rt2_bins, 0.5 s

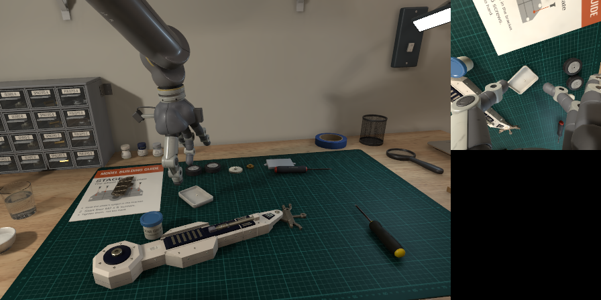R 732 204 92, 8 1 -100, 87 48 8, 69, tips 0 -47 174, 30 122 160, 0 45 176, -30 125 157. Camera 301 -308 396, 70 61 -37, 64 -77 -4

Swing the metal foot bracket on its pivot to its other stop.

0 158 36 128 128 133 98 139 128 128 128 128 128 128 128 128 128 128 128 128
